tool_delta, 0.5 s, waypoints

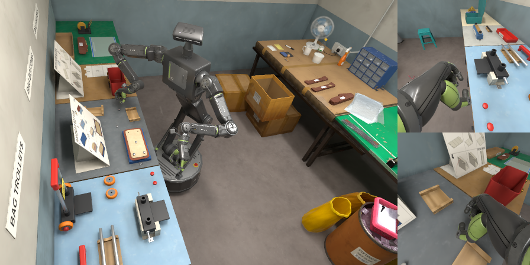R -414 1243 1499, -33 88 -34, -71 1 70, 15, tips 17 25 106, 17 67 108, 6 44 75, -10 40 66, -22 39 60. L 26 1157 891, -48 82 -32, -57 -1 82, 13, tips 18 -27 106, 17 -67 107, 6 -43 74, -10 -40 66, -21 -39 60. Base. Camera 1332, 10 70 71, 99 -15 0

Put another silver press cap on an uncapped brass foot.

R452497532496497507499t500502500i500500500m500500500r500500500l500500500 L500499500500500500501t500500500i500500500m500500500r500500500l500500500 B500500500
